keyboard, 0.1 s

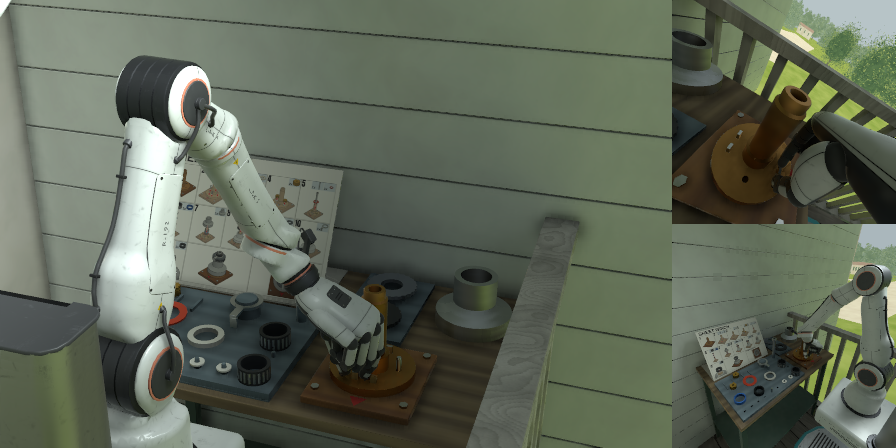R 40 898 1337, 6 99 8, 92 -2 -40, 5, tips 21 47 176, 23 84 178, 9 64 89, -15 61 79, -31 60 72. Base. Camera 952, 0 42 91, 100 -1 0

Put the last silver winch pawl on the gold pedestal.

> r5
